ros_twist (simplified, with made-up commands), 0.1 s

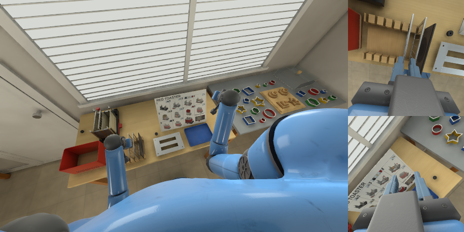R 510 -421 371, 62 -29 -73, -59 -78 -19, 40. L 429 196 183, 26 0 -97, 2 -100 0, 16. Base. Camera 99 -20 914, 54 -15 -83, -27 -96 0

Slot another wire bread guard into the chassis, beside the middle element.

right_twist: {linear: {x: 0.000, y: 0.000, z: 0.000}, angular: {x: 0.00, y: 0.00, z: 0.00}}
right_gripper: {position: 0.040}
left_twist: {linear: {x: 0.001, y: 0.011, z: -0.092}, angular: {x: -0.04, y: 0.01, z: 0.04}}
left_gripper: {position: 0.016}
cmd_vel: {linear: {x: 0.000, y: 0.000}, angular: {z: 0.00}}
